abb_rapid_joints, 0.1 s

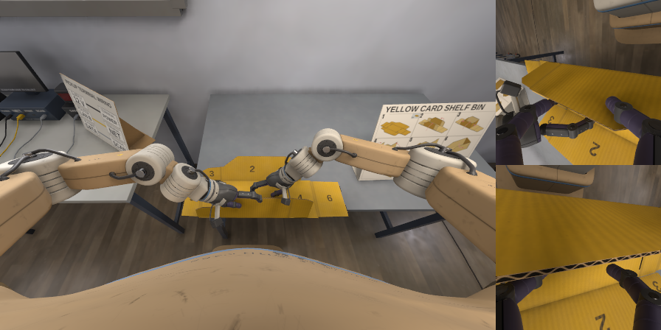R joints 56 23 -81 89 -60 -19 53, 347 -61 835, 2 41 -91, 0 91 41, 69, tips 0 -42 146, 0 43 147. L joints 56 29 -85 117 -47 -27 64, 279 0 913, 8 -64 -77, 2 77 -64, 68, tips 0 43 146, 0 -42 146. Torso joints 579. Base. Head 0 57. Camera 85 0 1435, 54 0 -84, 0 -100 0
T_ROB_R: MoveAbsJ [56.5,22.6,-81.5,89.4,-60.4,-18.9,52.6], vmax, fine, tool0;
T_ROB_R: g_MoveTo 69.0;
T_ROB_R: Set_thumb [0.0,-42.1,145.7];
T_ROB_R: Set_index [0.0,43.5,147.0];
T_ROB_L: MoveAbsJ [55.5,29.2,-84.8,117.1,-47.1,-27.3,63.9], vmax, fine, tool0;
T_ROB_L: g_MoveTo 68.3;
T_ROB_L: Set_thumb [0.0,42.5,145.9];
T_ROB_L: Set_index [0.0,-42.3,146.2];
Set_torso [579.0];
Set_base [0.0,0.0,0.0];
Set_head [-0.1,57.0];

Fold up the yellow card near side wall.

T_ROB_R: MoveAbsJ [55.1,23.3,-81.7,88.9,-58.4,-18.4,50.6], vmax, fine, tool0;
T_ROB_R: g_MoveTo 79.6;
T_ROB_R: Set_thumb [0.0,-52.8,146.6];
T_ROB_R: Set_index [0.0,43.2,147.0];
T_ROB_L: MoveAbsJ [56.2,28.9,-84.2,114.0,-47.1,-25.0,62.1], vmax, fine, tool0;
T_ROB_L: g_MoveTo 67.4;
T_ROB_L: Set_thumb [0.0,41.3,145.8];
T_ROB_L: Set_index [0.0,-43.2,146.9];
Set_base [0.0,0.2,0.0];
